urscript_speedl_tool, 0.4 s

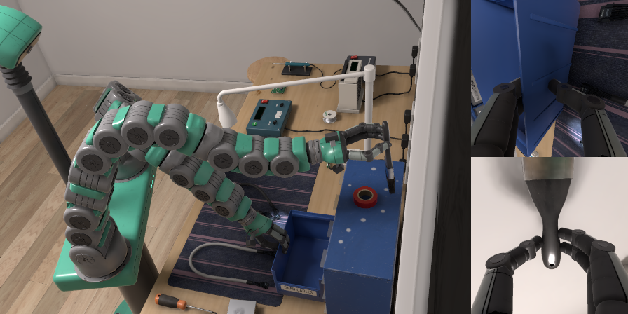R 226 795 898, 99 -12 -6, 6 1 100, 20, tips 0 -17 145, 12 19 146, -12 22 147. L -57 1218 938, 56 81 -18, -77 58 25, 0, tips 0 6 143, 12 -9 146, -12 -9 146. Camera 1304, -11 66 75, 99 16 0

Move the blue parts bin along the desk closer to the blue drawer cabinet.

speedl(in_tool([0.000, 0.000, 0.000, 0.00, 0.00, 0.00]), a=5) # right
rq_move(244) # right
set_thumb([0.000, 0.000, 0.000]) # right
set_index([0.000, 0.000, 0.000]) # right
set_middle([0.000, 0.000, 0.000]) # right
speedl(in_tool([0.000, -0.002, -0.003, 0.00, 0.00, 0.00]), a=5) # left
rq_move(245) # left
set_thumb([0.000, 0.051, 0.023]) # left
set_index([0.000, -0.047, 0.021]) # left
set_middle([0.000, -0.048, 0.021]) # left
